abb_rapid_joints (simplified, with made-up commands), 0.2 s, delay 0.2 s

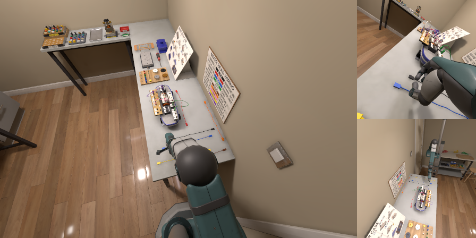R joints -100 65 93 -16 15, -71 597 66, -16 0 -99, 3 100 -1, 2, tips 17 34 106, 18 59 108, 6 43 74. Torso joints 813. Base. Head 82 58. Camera -51 242 930, 7 52 -85, 99 -14 0
MoveAbsJ [-100.2,65.2,92.9,-15.8,14.9], v10, fine, tool0;
g_MoveTo 2.0;
Set_thumb [17.5,34.5,106.1];
Set_index [18.3,59.4,108.1];
Set_middle [6.5,43.4,74.5];
Set_torso [813.4];
Set_base [0.0,0.0,0.0];
Set_head [82.0,58.1];

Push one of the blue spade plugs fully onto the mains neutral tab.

MoveAbsJ [-100.2,67.0,91.5,-16.5,14.8], v40, fine, tool0;
g_MoveTo 2.2;
Set_thumb [18.1,34.1,106.3];
Set_index [18.1,58.9,107.2];
Set_middle [6.5,43.4,74.6];
